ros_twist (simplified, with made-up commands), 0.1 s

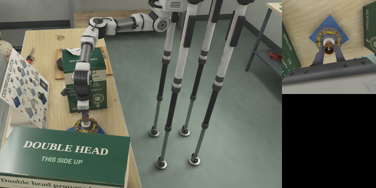R 652 472 144, 1 0 -100, 0 -100 0, 33. Base. Camera 556 1378 1035, -14 -76 -64, -99 13 6

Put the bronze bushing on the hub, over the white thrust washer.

twist: {linear: {x: -0.001, y: 0.004, z: -0.025}, angular: {x: 0.00, y: 0.00, z: 0.00}}
gripper: {position: 0.022}
cmd_vel: {linear: {x: 0.000, y: 0.000}, angular: {z: 0.00}}
